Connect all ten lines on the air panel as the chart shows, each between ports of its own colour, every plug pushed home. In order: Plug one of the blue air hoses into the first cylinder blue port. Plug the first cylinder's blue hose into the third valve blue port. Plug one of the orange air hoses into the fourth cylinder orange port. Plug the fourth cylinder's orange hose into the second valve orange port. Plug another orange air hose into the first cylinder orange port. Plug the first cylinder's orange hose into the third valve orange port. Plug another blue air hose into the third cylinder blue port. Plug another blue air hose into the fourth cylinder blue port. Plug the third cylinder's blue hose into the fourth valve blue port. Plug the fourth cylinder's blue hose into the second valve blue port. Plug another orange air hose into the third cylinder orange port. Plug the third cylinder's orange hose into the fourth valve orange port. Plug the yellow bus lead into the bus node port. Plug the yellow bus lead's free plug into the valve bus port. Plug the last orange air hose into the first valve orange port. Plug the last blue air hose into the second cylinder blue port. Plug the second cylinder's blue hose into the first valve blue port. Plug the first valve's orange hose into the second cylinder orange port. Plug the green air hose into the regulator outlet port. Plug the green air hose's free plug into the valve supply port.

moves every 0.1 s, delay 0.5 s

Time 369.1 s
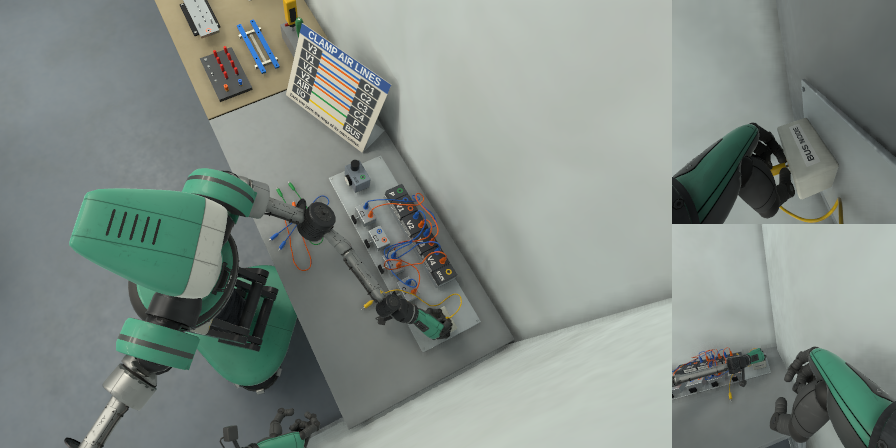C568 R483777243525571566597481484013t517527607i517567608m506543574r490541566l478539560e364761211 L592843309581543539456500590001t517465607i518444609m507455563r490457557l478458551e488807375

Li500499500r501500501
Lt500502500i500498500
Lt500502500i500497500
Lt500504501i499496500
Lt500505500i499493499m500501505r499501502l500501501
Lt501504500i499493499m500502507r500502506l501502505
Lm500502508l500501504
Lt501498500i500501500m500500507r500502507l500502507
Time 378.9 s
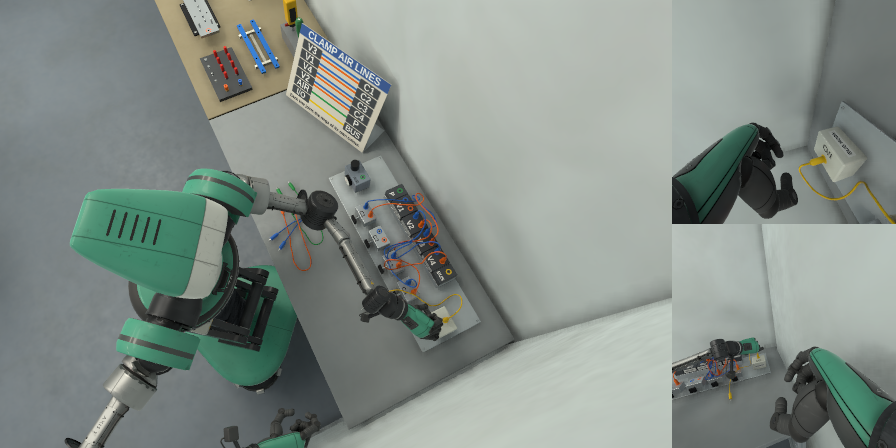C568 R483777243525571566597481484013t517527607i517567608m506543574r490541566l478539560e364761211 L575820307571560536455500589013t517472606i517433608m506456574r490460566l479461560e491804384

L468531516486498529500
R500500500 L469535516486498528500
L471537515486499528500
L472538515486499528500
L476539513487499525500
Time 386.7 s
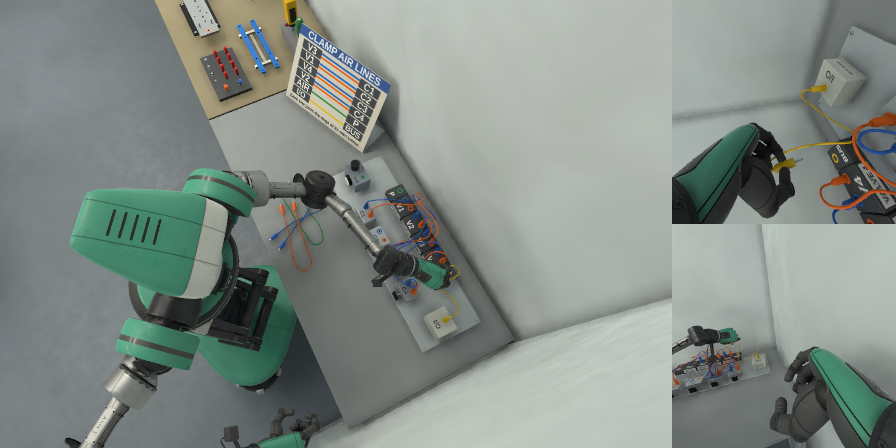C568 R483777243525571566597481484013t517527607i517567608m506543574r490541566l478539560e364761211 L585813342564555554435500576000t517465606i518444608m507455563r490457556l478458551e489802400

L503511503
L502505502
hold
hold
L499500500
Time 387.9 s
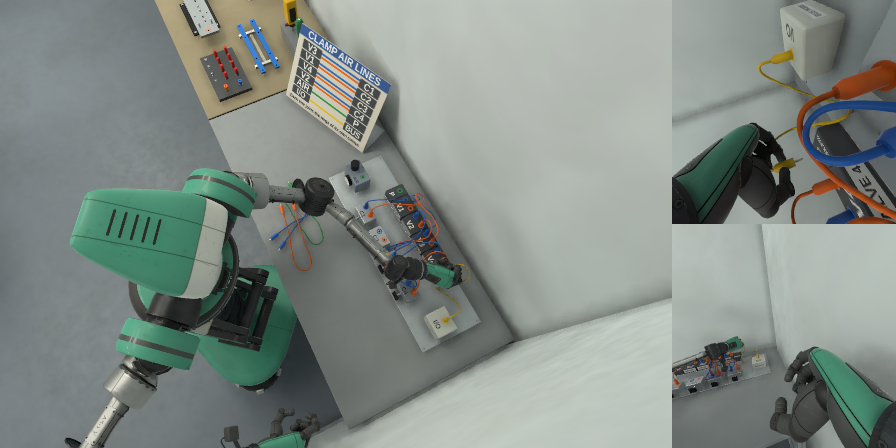C568 R483777243525571566597481484013t517527607i517567608m506543574r490541566l478539560e364761211 L597828348569539561434500575000t517465606i518444608m507455563r490457556l478458551e488807396

L500506501
L500505501
L500505501
L499505500
L499505500
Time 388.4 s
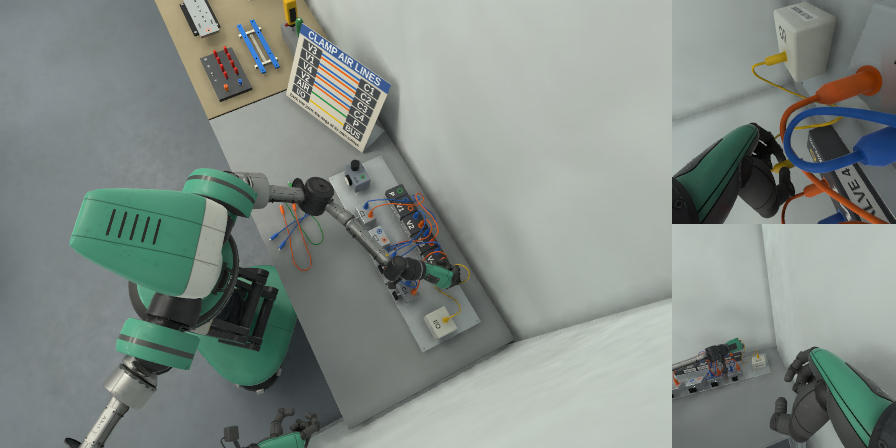C568 R483777243525571566597481484013t517527607i517567608m506543574r490541566l478539560e364761211 L597831348569540560434501575000t517465606i518444608m507455563r490457556l478458551e487807396

L500505500
L500504500
L500504500
L500505500
L500507500
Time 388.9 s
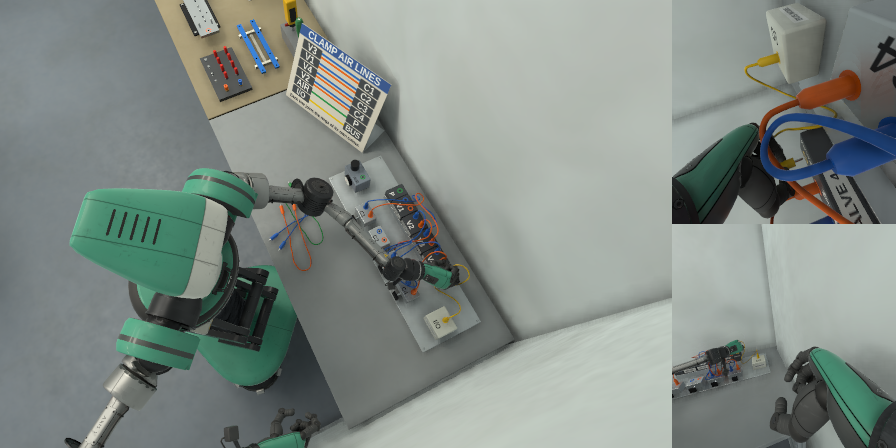C568 R483777243525571566597481484013t517527607i517567608m506543574r490541566l478539560e364761211 L597834349570539560434502575000t517465606i518444608m507455563r490457556l478458551e487808396

L499507500
L499507500
L500508500
L500509500
L500510501
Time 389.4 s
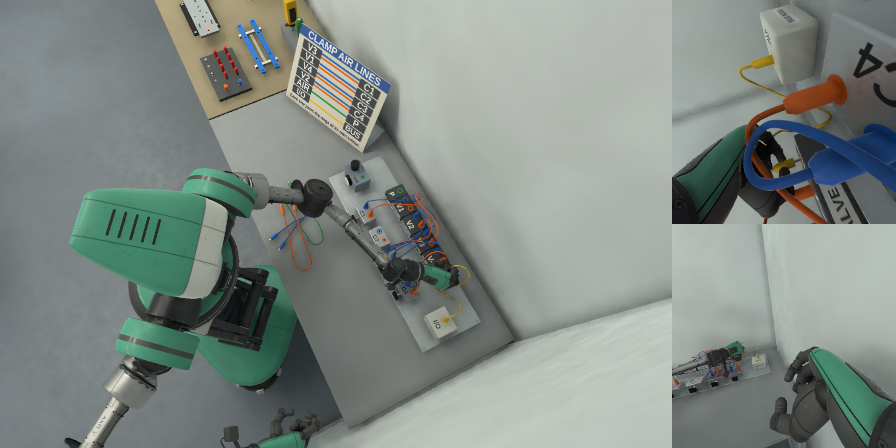C568 R483777243525571566597481484013t517527607i517567608m506543574r490541566l478539560e364761211 L597836349570539560434502575000t517464606i518444608m507455563r490457556l478458551e486809395

L500511501
L500512501
L500512501
L499512501
L499514501
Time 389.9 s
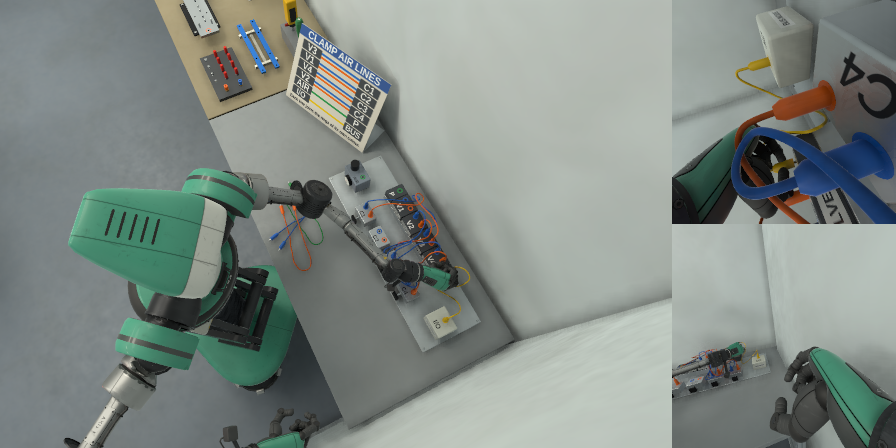C568 R483777243525571566597481484013t517527607i517567608m506543574r490541566l478539560e364761211 L597837348570539560434503575000t516464606i518443608m507455563r490457556l478458551e486810395

L502502500500500500500
L501501501500500501500
hold
hold
L500502500
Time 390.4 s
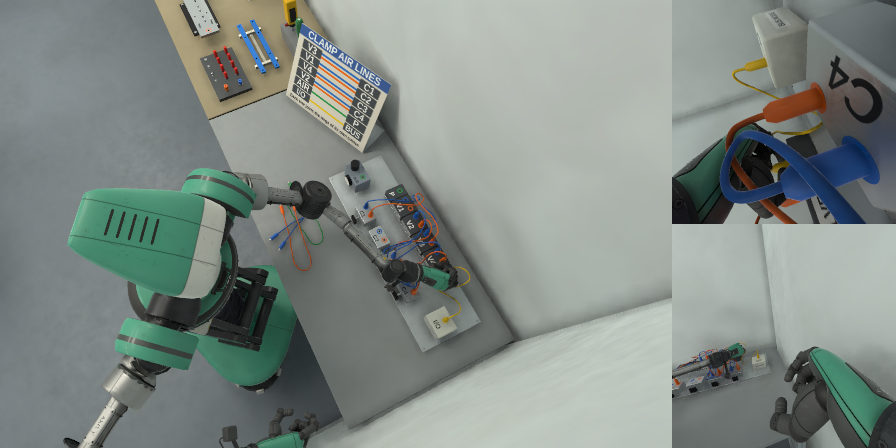C568 R482777243525571566597480484013t517527607i517567608m506543574r490541566l478539560e364761211 L597839349570539560434503575000t515464606i518443608m507455563r490457556l478458551e486810394

hold
L501500500
hold
hold
hold
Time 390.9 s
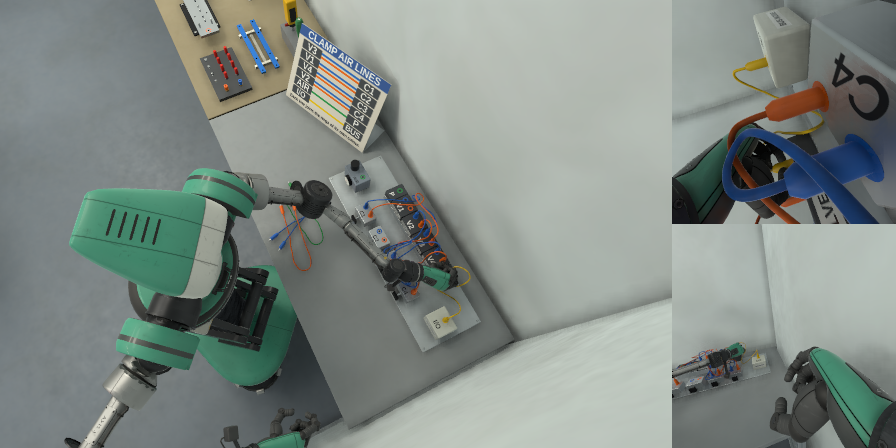C568 R483777243525571566597481484013t517527607i517567608m506543574r490541566l478539560e364761211 L597838349570539560434503575000t516464606i518444608m507455563r490457556l478458551e486810395

R501501501 Lt503481488i504519486
R502503506 Lt502490495i502510495
R503505513499499501500 Lt500501500i500501500
R506510525498498502500 L499499500i500499500
R509516536497497502500 L498497500t500501500i500498500
R512521548496497503500 L496492499t500502500i500498499
R513523555495497503500 L494485496t500503499i499497499
R513524558495496503500 L489478491500500501500t500508501i498491499m500501505r500501502l500501501
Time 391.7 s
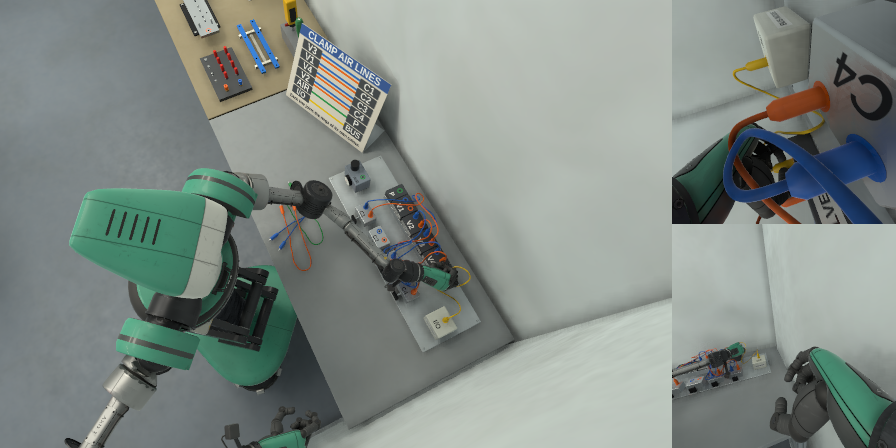C568 R483778245525571566597481484013t517527607i517567608m506543574r490541566l478539560e365761211 L597838348570539560434503575001t516465606i519444608m507455563r490457556l478458551e486810395

R513525558495496503500 L484474487t501505501i499492500m500502507r500502506l501502505
R514525558495496503500 L478471488497499504500t501502500i499496500m500502507r500502504l500502504
R514525558494497503500e572543505 L475469492494498507500m500500506r500502506l501502505
R510526558494497503500 L473467499489497511500m500499504r500501505l501501504
R506528557494496503500 L471467506484496515500m500499503l501500504
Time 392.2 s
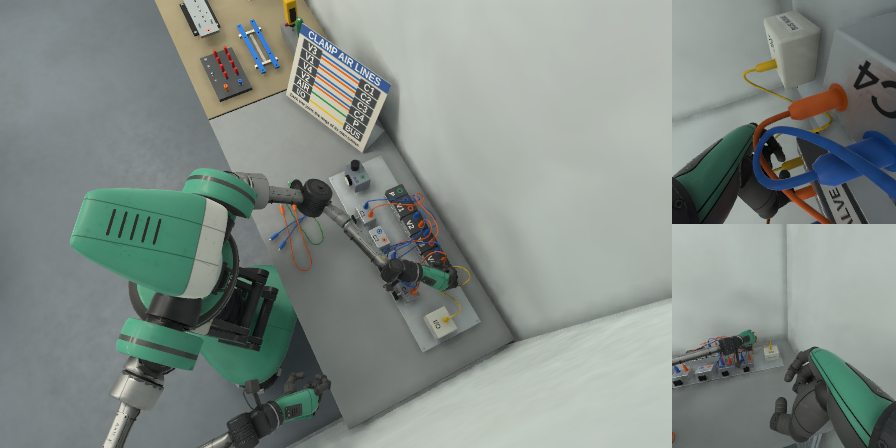C568 R489788267517577562598485491013t517527607i517567608m506543574r490541566l478539560e377764206 L595834347570539560434503575006t516469606i518439608m507455563r490457556l478458551e486810396

R501532556494496502500 L467469512481496517500r500500502l500500502
R496535554494496502500 L465473516479496519500r500500501l500500501
R492537553494497502500 L463477518477495519500
R491536551494497503500e538524534 L462479519477495519500e492498523
R492533546495497502500e532519533 L462478520477495518500
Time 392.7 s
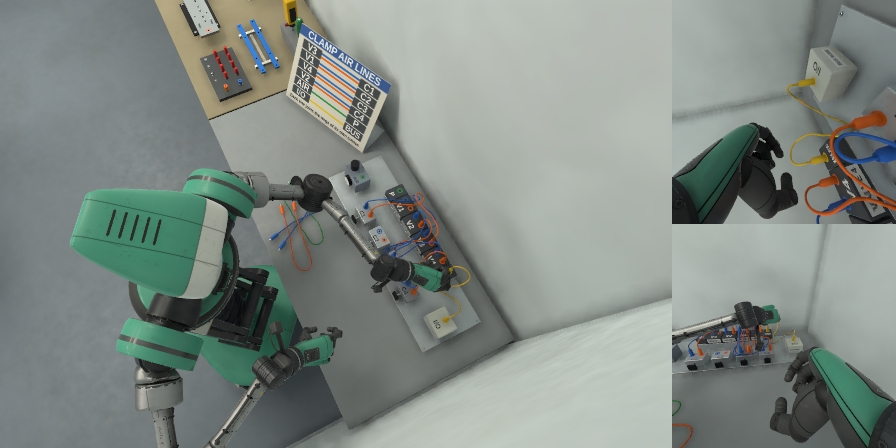C568 R495802297508583556600491499013t517527607i517567608m506543574r490541566l478539560e411785205 L583819343563554556432504573012t517472606i517433608m507456573r490460564l479461558e486807399

R493527538495497501500 L463476520476495517500
R494519527497498501500 L463475520475495517500
R496512517498498501500 L463474519475495517500
R499506507 L463474519475496516500
L463475520474496515500
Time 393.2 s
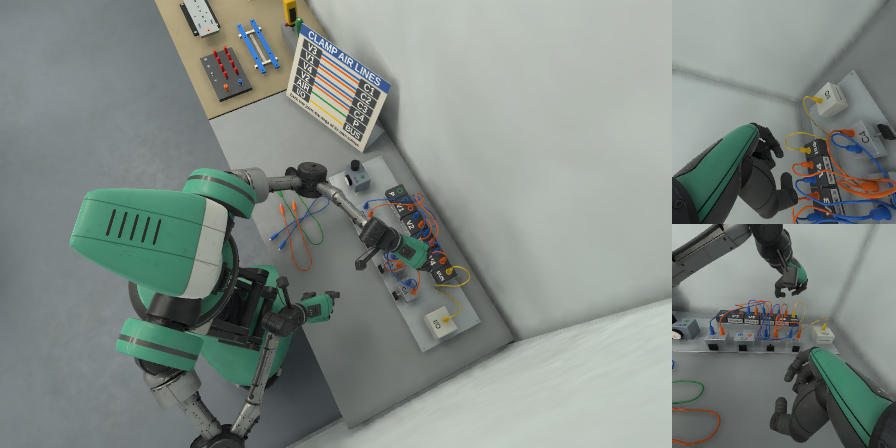C568 R492821324500588547600497507013t517527607i517567608m506543574r490541566l478539560e435801221 L563808350537588531425509566012t517472606i517433608m507456574r490460566l479461559e483806410

L463476520474495514500
L463476520474495513500
L463477520473496513500
L464478519473496512500
L467480517476496510500e483524489
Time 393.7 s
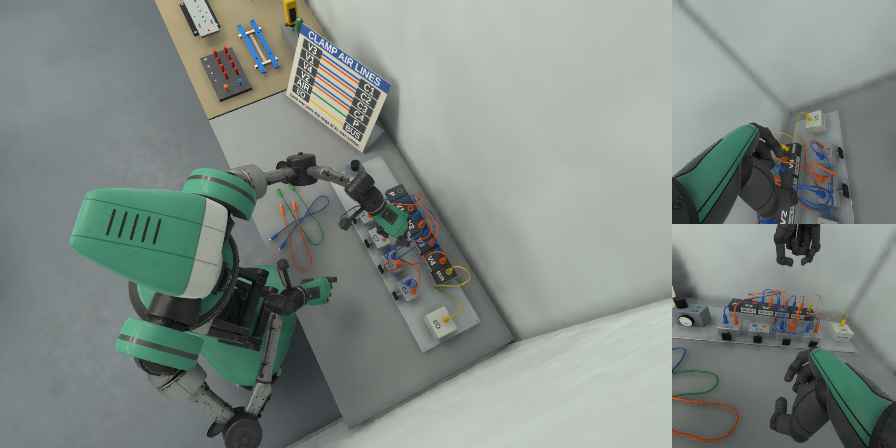C568 R490829335497590543599498510013t517527607i517567608m506543574r490541566l478539560e443806231 L542795358511599489417515554012t517472606i517433608m507456574r490460566l479461559e476808420

L472483514480497508500
L480489510485498506500
L488493506491499504500
L495497503496500503500
hold
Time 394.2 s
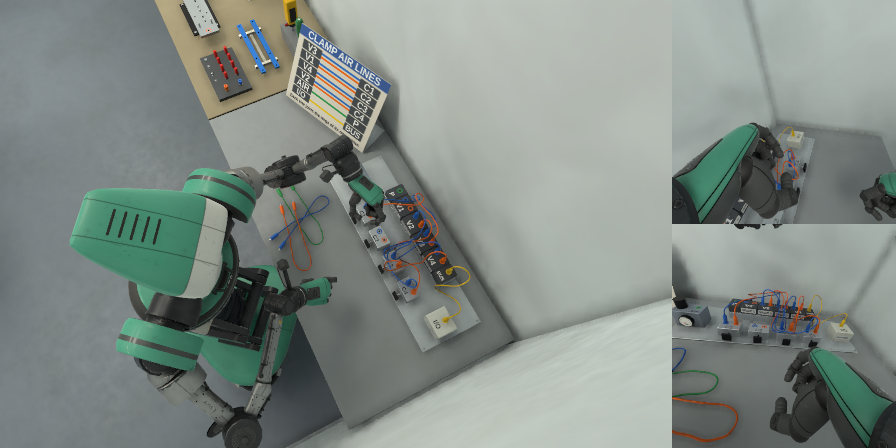C568 R490829335497590544599498510013t517527607i517567608m506543574r490541566l478539560e443806231 L523782366495583445410520539012t517472606i517433608m507456574r490460566l479461559e464818423

hold
L500499500 B500501501
B497505508
B492513522
B485521539
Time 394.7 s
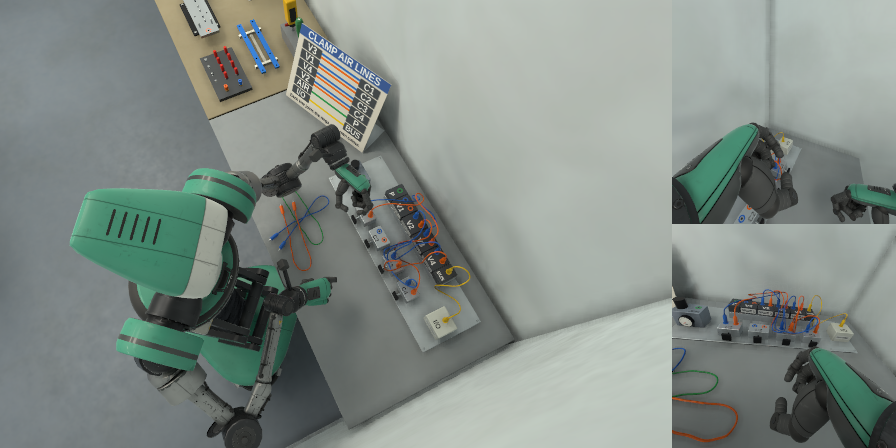C568 R490829335497590544599498510013t517527607i517567608m506543574r490541566l478539560e443806231 L515778369491571430408520533012t517472606i517433608m507456574r490460566l479461559e460824419

R498499505 B480528552
B476533560
B475536564
B475535564
B478532559
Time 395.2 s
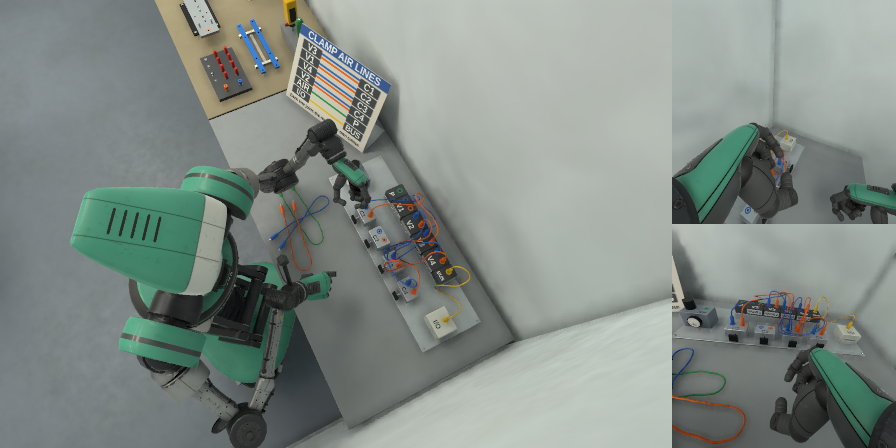C568 R489829341495590544599498514013t517527607i517567608m506543574r490541566l478539560e445806235 L512777377493571430406519529012t517472606i517433608m507456574r490460566l479461559e457824423

B482526549
B487519535
L501500497500500500500 B493510518
hold
L503500496
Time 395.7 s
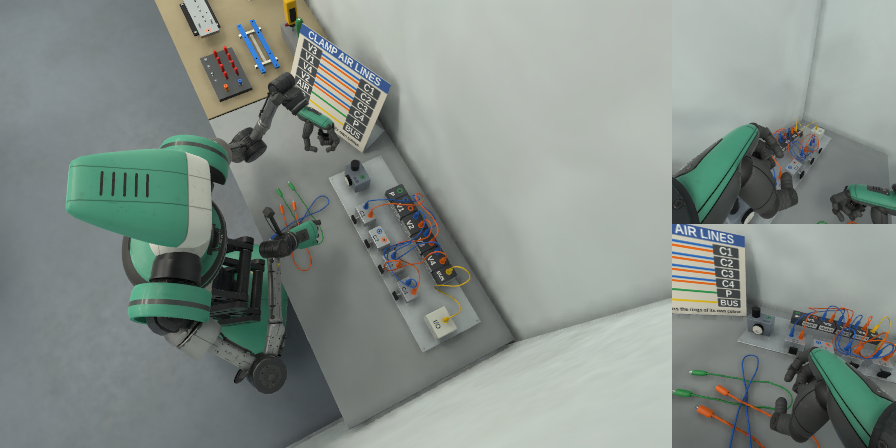C568 R476829382486590541593498536013t517527607i517567608m506543574r490541566l478539560e457806266 L491778422509571430402520508012t517472606i517433608m507456574r490460566l479461559e428824452

hold
hold
L498499502
hold
hold
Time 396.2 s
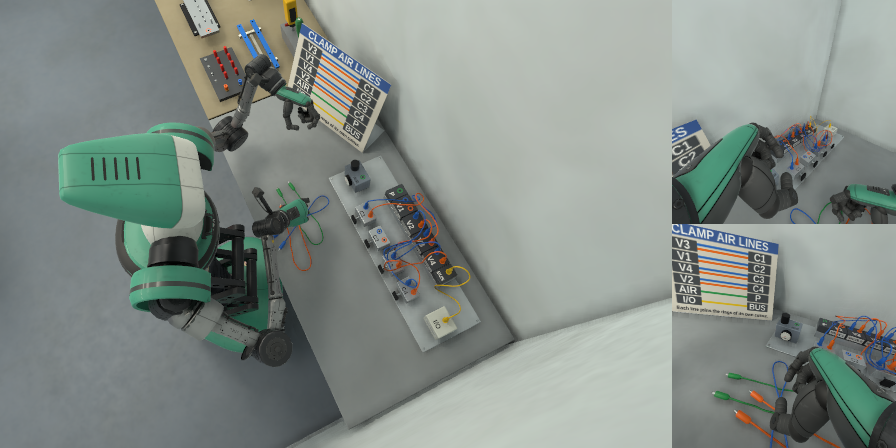C568 R468829395482590540590498543013t517527607i517567608m506543574r490541566l478539560e460806282 L480777436515571431402520499012t517472606i517433608m507456574r490460566l479461559e411825464

R500505502
R498511507499500500500
R496521514498499500500
R496530518
R496536519499499500500
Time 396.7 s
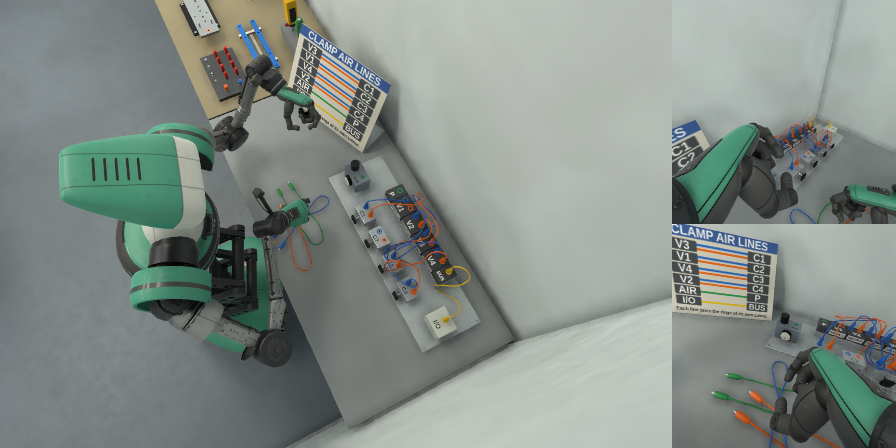C568 R469829395482590540590498543013t517527607i517567608m506543574r490541566l478539560e460806282 L480777436515571431402520499012t517472606i517433608m507456574r490460566l479461559e411824464

R497538516498499500500e495513514
R497534510e495510509
R498527505e495509503
R499518502
R500510500
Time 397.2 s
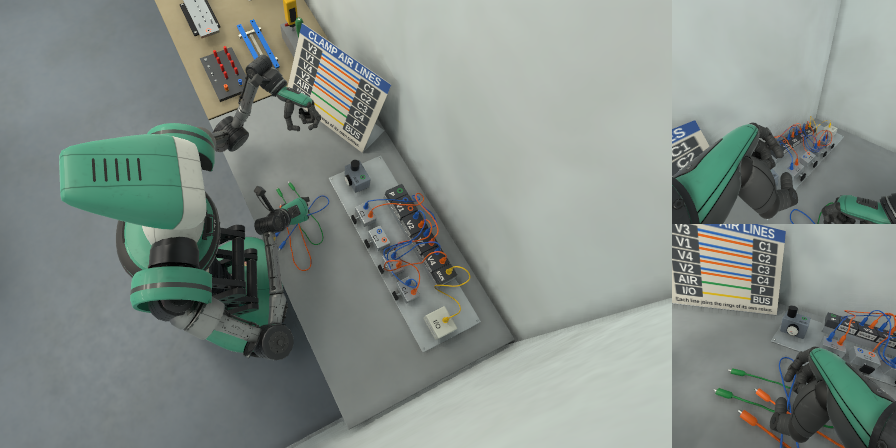C568 R467839401482591538590500544013t517527607i517567608m506543574r490541566l478539560e459810287 L480777436515571431402520499012t517472606i517433608m507456574r490460566l479461559e412824464

R500504500
hold
hold
hold
hold
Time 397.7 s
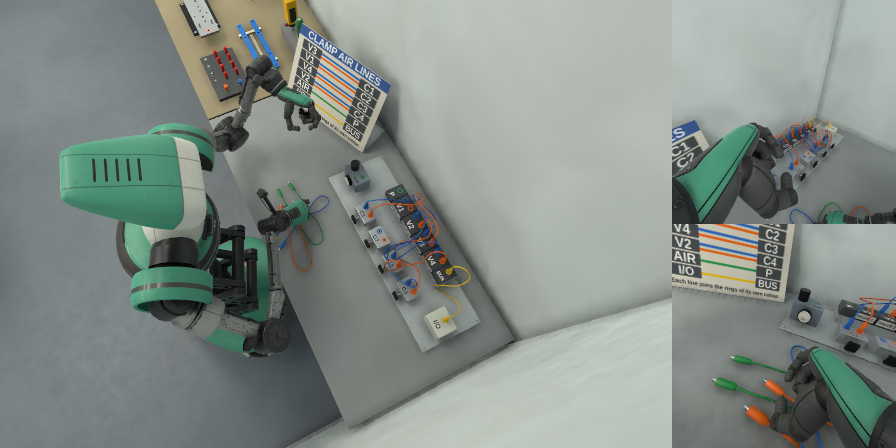C568 R467853405481591536589500545013t517527607i517567608m506543574r490541566l478539560e457816291 L480777436515571431402520499012t517472606i517433608m507456574r490460566l479461559e412824464

hold
R499499500
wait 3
R501500501
R502500503
R503501504500499500500
R504501504
R504501504
R503501504
R503502504500499500500
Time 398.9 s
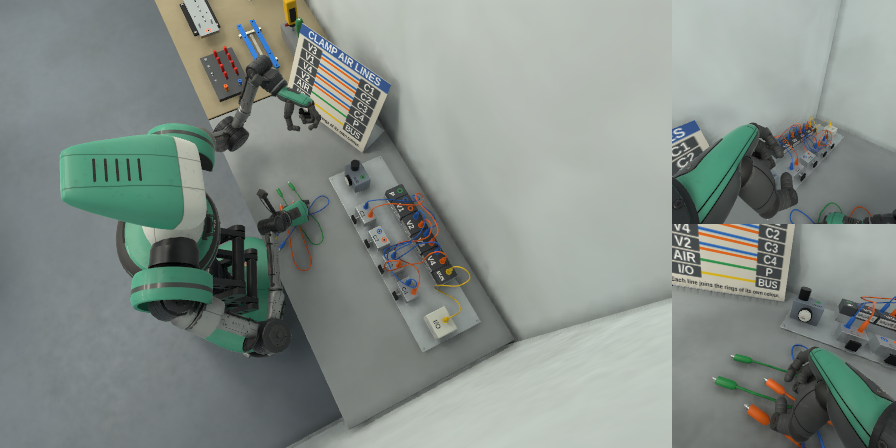C568 R467854405481591536589500545013t517527607i517567608m506543574r490541566l478539560e456816291 L480777436515571431402520499012t517472606i517433608m507456574r490460566l479461559e412824464

R503501505
R502502504
R502504502
R500505500
R500505499
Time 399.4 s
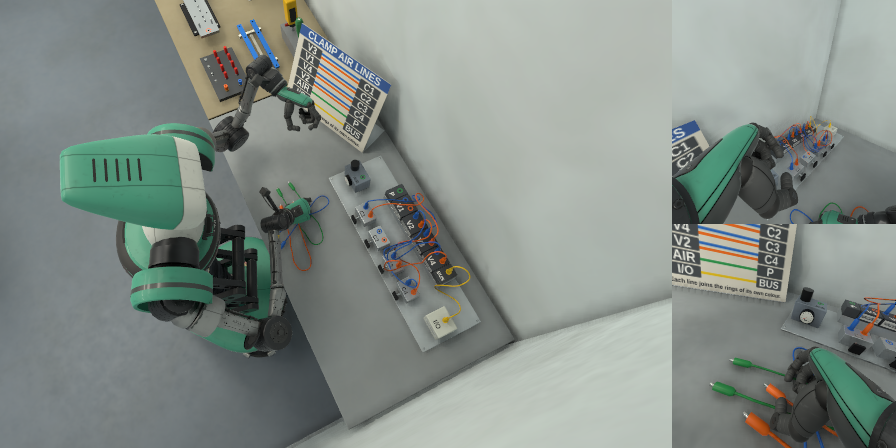C568 R468855407481591536589500546013t517527607i517567608m506543574r490541566l478539560e457816293 L480777436515571431402520499012t517472606i517433608m507456574r490460566l479461559e412824464

R500506499
R500500500
hold
hold
hold
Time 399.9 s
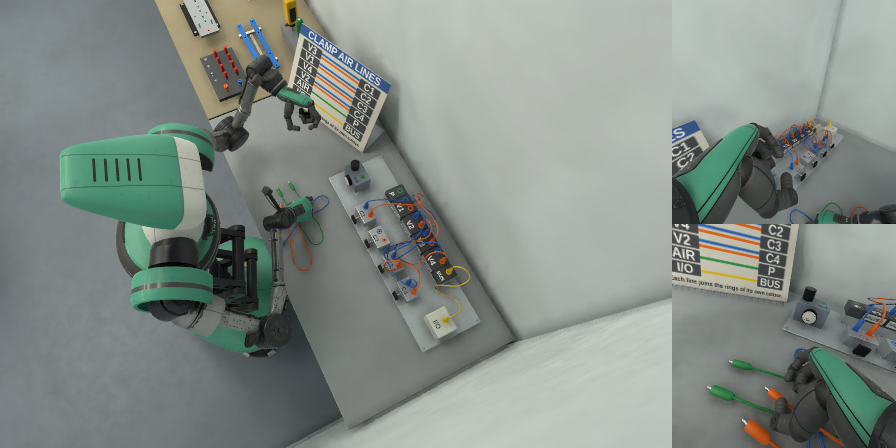C568 R469856409481591536588500547013t517527607i517567608m506543574r490541566l478539560e457817294 L480777436515571431402520499012t517472606i517433608m507456574r490460566l479461559e412824464

hold
hold
hold
hold
R500496500
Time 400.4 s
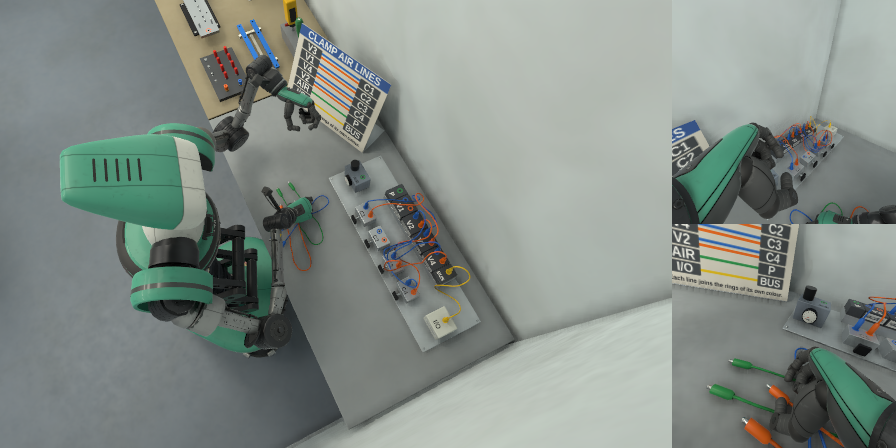C568 R469857409481591536588500547013t517527607i517567608m506543574r490541566l478539560e457817294 L480777436515571431402520499012t517472606i517433608m507456574r490460566l479461559e412824464

R500492500
R500486500
R500482500
R500479500
R499480499
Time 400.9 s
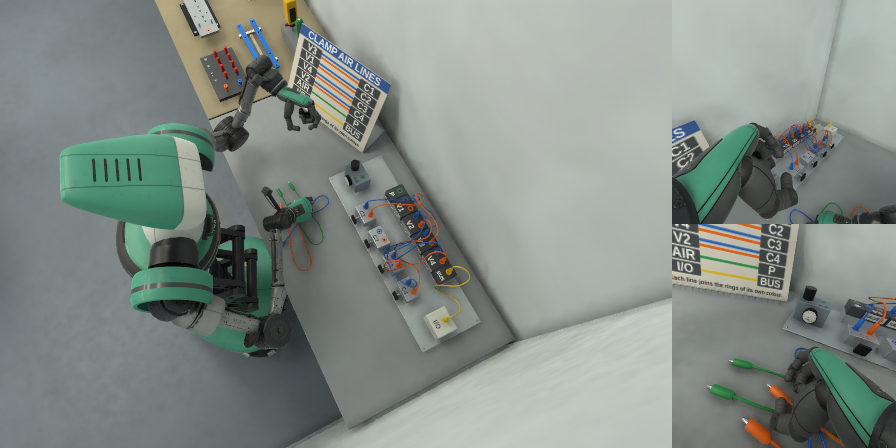C568 R469856409481591536588500547013t517527607i517567608m506543574r490541566l478539560e457817294 L480777436515571431402520499012t517472606i517433608m507456574r490460566l479461559e412824464

R500484500
R500490500
hold
hold
hold
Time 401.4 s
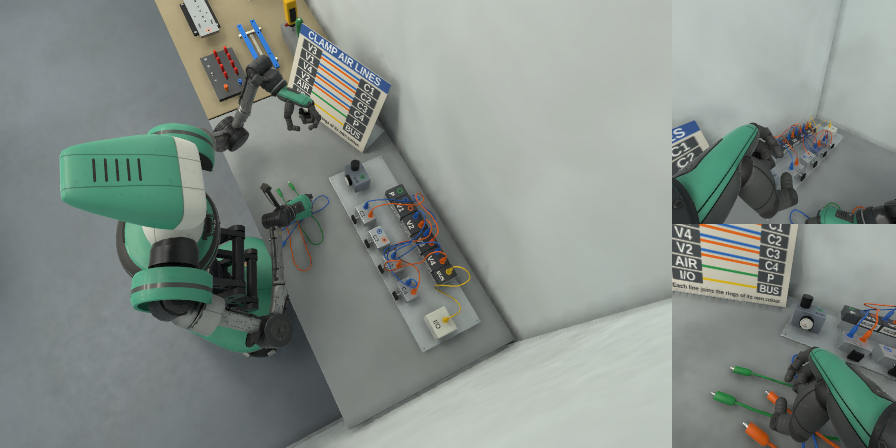C568 R469849409481591536588500547013t517527607i517567608m506543574r490541566l478539560e459815295 L480777436515571431402520499012t517472606i517433608m507456574r490460566l479461559e412824464

R499498499501497500500
R498497497502494501500
R498498494503490502500e501492484
R497502492505487503500e500491480
R497508492505486503500
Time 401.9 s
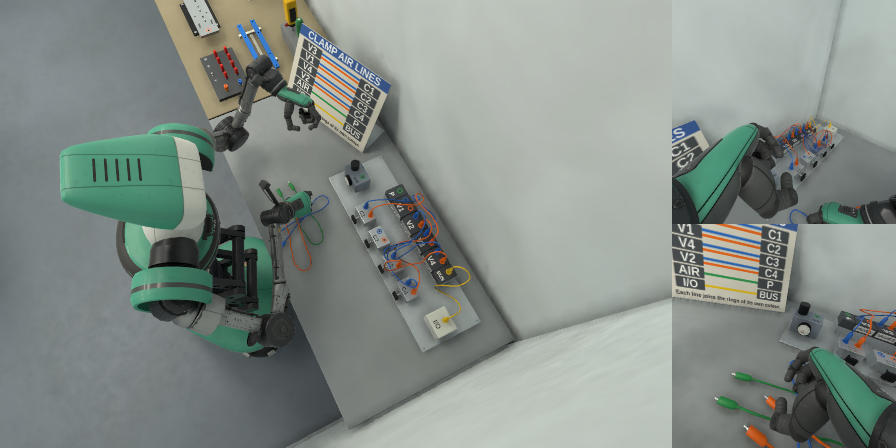C568 R469845409481591536588500547013t517527607i517567608m506543574r490541566l478539560e460814295 L480777436515571431402520499012t517472606i517433608m507456574r490460566l479461559e412824464

R497515493504487503500
R498518495503492502500
R499519497502496502500
R499516499
R500510500
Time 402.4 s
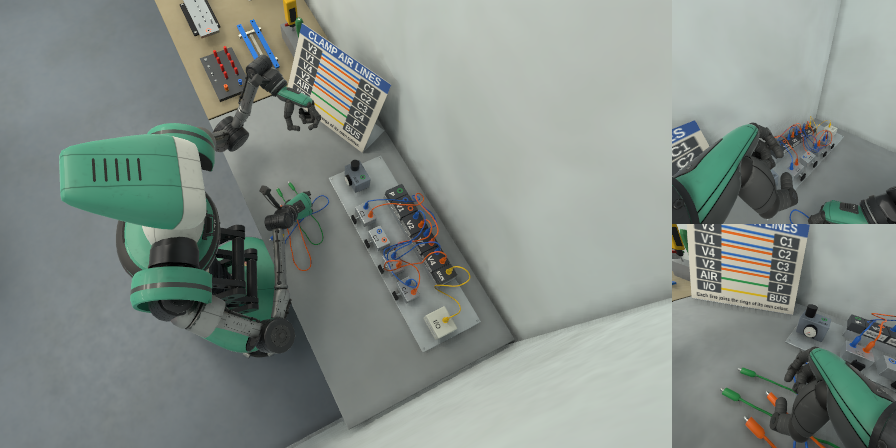C568 R468844407474589537581500558013t517527607i517567608m506543574r490541566l478539560e460811290 L480777436515571431402520499012t517472606i517433608m507456574r490460566l479461559e411824464

R500504500
R500501500
hold
hold
hold
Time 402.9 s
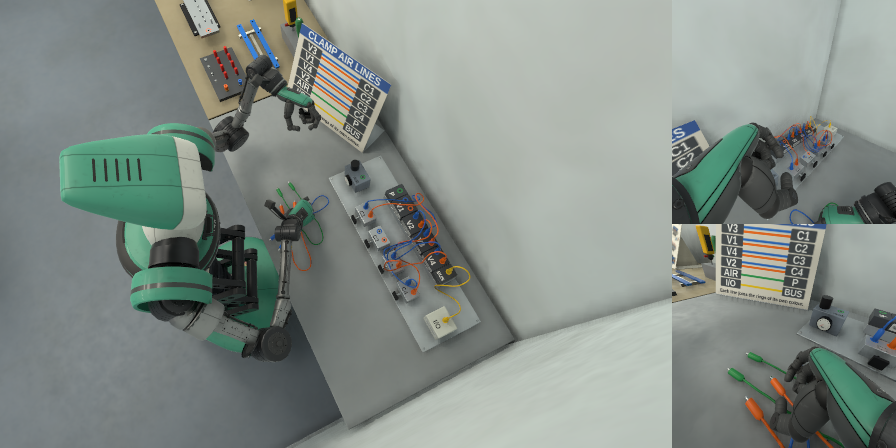C568 R467853405466586537573500568013t517527607i517567608m506543574r490541566l478539560e458812285 L480777436515571431402520499012t517472606i517433608m507456574r490460566l479461559e412824464

R500500502
R501501504500501500500
R502501505
R503501505500501500500
R503501505500501500500
R502501505500502500500
R502502505
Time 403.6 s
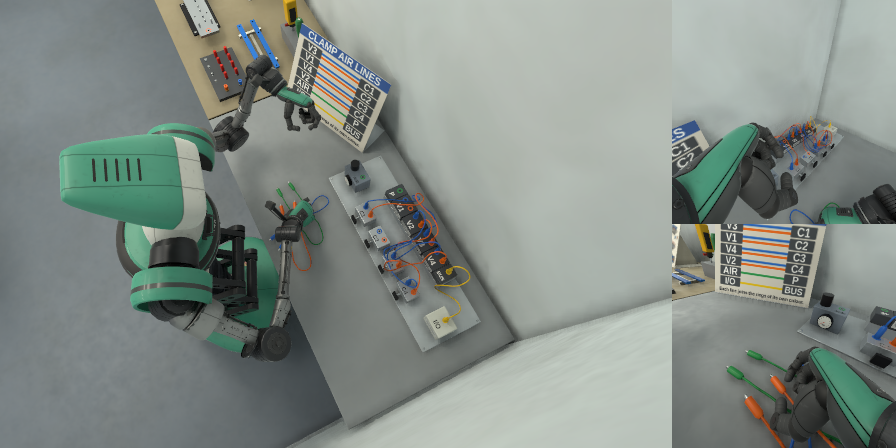C568 R467854405466586537573500568013t517527607i517567608m506543574r490541566l478539560e457812285 L480777436515571431402520499012t517472606i517433608m507456574r490460566l479461559e412824464

R502502505
R502503503500501499500
R500504501
R500505500
R500505500
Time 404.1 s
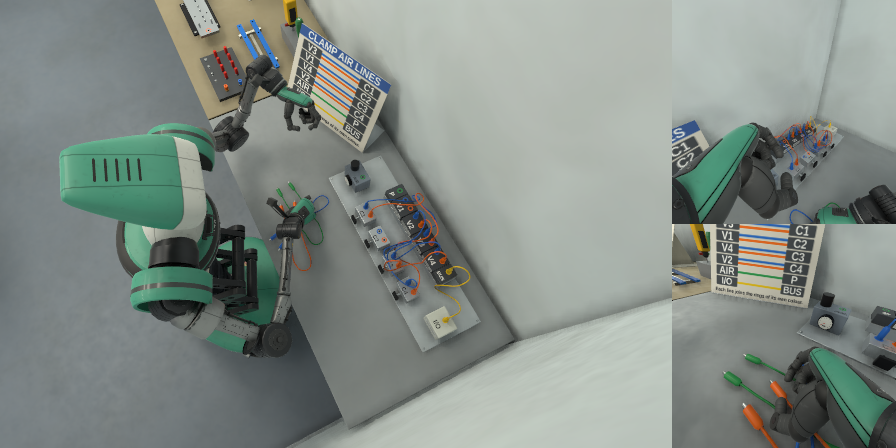C568 R468855408466586538575500567013t517527607i517567608m506543574r490541566l478539560e458813288 L480777436515571431402520499012t517472606i517433608m507456574r490460566l479461559e412824464

R500506500
R500506499
R500506499
R500506499
R500499500
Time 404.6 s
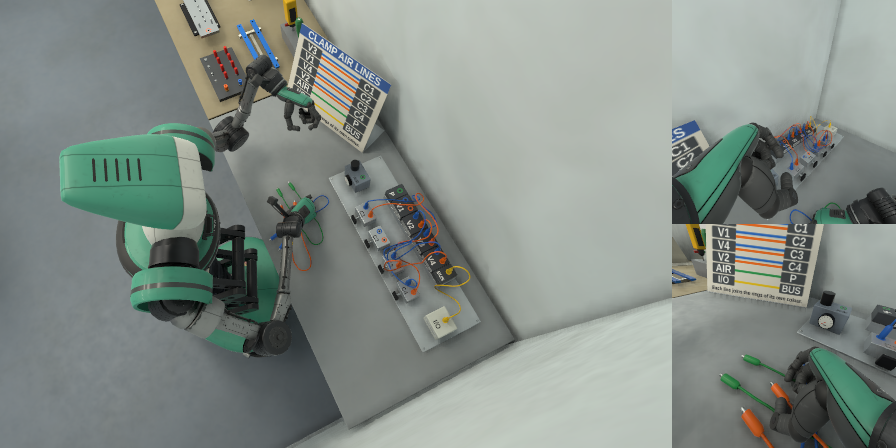C568 R469857409468587538576499566013t517527607i517567608m506543574r490541566l478539560e457815290 L480777436515571431402520499012t517472606i517433608m507456574r490460566l479461559e412824464

Rt500501499l501500500
hold
Rr500499500
hold
hold
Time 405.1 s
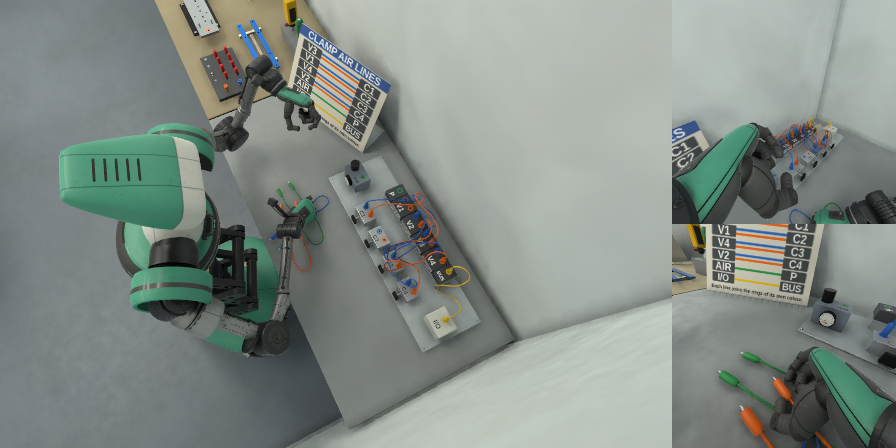C568 R469859409468587538575499566013t517527607i517567608m506543574r490540566l479539560e456816290 L480777436515571431402520499012t517472606i517433608m507456574r490460566l479461559e411824464

Rr500500499
Rt500504500i500495500
hold
Rt500504500i500495500
Ri501495500
